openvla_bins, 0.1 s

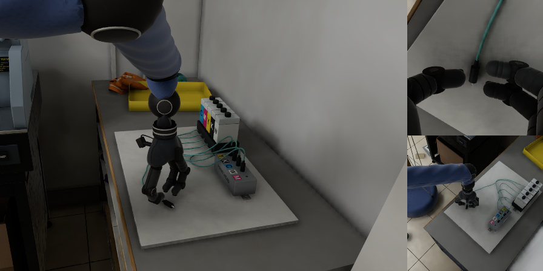R -101 162 979, -3 92 40, 52 -33 79, 23, tips 0 -23 158, 15 22 160, -15 22 160. Base. Camera 620, 7 -90 -44

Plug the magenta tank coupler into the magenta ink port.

128 132 130 128 128 128 39 128 128 128 128 128 128 128 128 128 128 128 128
